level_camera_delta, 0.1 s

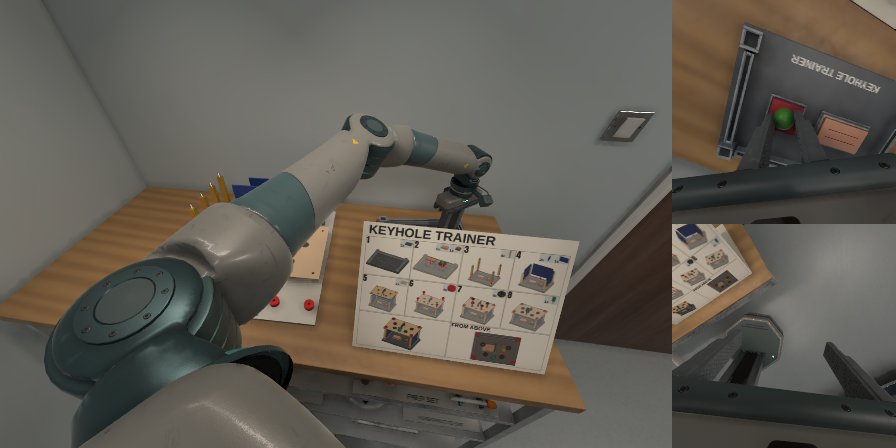R 461 214 21, 0 100 0, 68 0 -74, 128. L 347 583 613, -1 100 1, -90 0 -44, 32. Base. Head 47 41. Camera 628, 0 66 75, 100 0 0

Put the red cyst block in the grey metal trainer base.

R500500500 L500500500500500501516 B500500500
